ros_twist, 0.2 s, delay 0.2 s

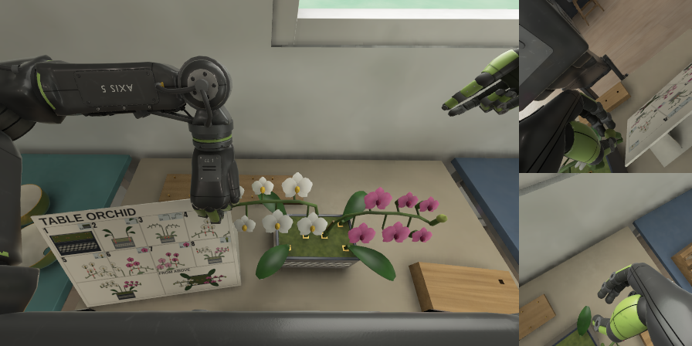R 431 -366 435, -2 55 -83, 44 -74 -50, 25, tips 15 27 124, 23 67 125, 6 67 125, -10 40 66, -21 39 60. L 288 86 311, 14 -1 -99, 99 -2 14, 9, tips 15 -34 124, 24 -59 125, 5 -57 125, -10 -43 56, -22 -41 51. Base. Head 0 54. Camera 95 -1 683, 58 0 -81, 0 -100 0

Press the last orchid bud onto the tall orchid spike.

right_twist: {linear: {x: 0.000, y: 0.000, z: 0.000}, angular: {x: 0.00, y: 0.00, z: 0.00}}
right_gripper: {position: 0.025}
right_thumb: {thumb_x: 0.000, thumb_y: 0.000, thumb_z: 0.000}
right_index: {index_x: 0.000, index_y: 0.000, index_z: 0.000}
right_middle: {middle_x: 0.000, middle_y: 0.000, middle_z: 0.000}
right_ring: {ring_x: 0.000, ring_y: 0.000, ring_z: 0.000}
right_little: {little_x: 0.000, little_y: 0.000, little_z: 0.000}
left_twist: {linear: {x: 0.000, y: -0.002, z: 0.000}, angular: {x: 0.00, y: 0.00, z: 0.00}}
left_gripper: {position: 0.028}
left_thumb: {thumb_x: -0.001, thumb_y: 0.025, thumb_z: 0.000}
left_index: {index_x: -0.001, index_y: -0.025, index_z: 0.000}
left_middle: {middle_x: 0.005, middle_y: -0.025, middle_z: -0.001}
left_ring: {ring_x: 0.001, ring_y: 0.002, ring_z: 0.013}
left_little: {little_x: -0.003, little_y: 0.005, little_z: 0.011}
cmd_vel: {linear: {x: 0.000, y: 0.000}, angular: {z: 0.00}}
head: {pan: 0.00, tilt: 0.00}
